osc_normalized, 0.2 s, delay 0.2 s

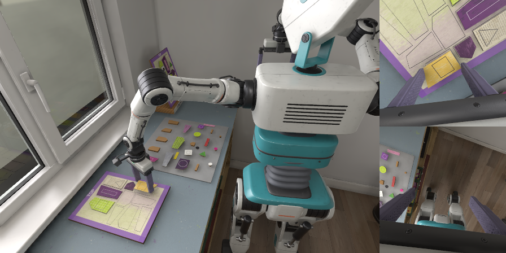R 370 40 1151, 0 0 -100, 0 -100 0, 128. L -66 603 807, 0 0 -100, 57 82 0, 85. Base. Camera -673 280 1590, 80 14 -59, 14 -99 -4

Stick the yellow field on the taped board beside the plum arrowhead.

[0.000, 0.000, 0.000, 0.000, 0.000, 0.000, -1.00, -0.001, 0.000, -0.059, 0.000, 0.000, 0.000, -0.27, 0.000, 0.000, 0.000]
